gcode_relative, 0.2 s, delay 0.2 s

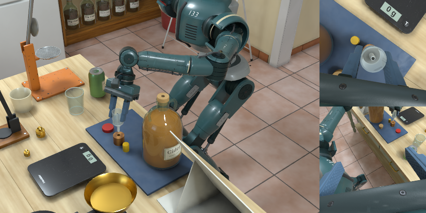R 254 -86 462, 28 77 -57, 96 -24 14, 110. L 610 386 133, 32 21 -92, 52 -85 -1, 37. Base. Camera 1032 1488 1054, -38 -71 -60, -89 46 1

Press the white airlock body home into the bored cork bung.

T2 G91 G1 X-6.9 Y5.7 Z46.4 A-0.1 B0.0 C0.2 S0.0
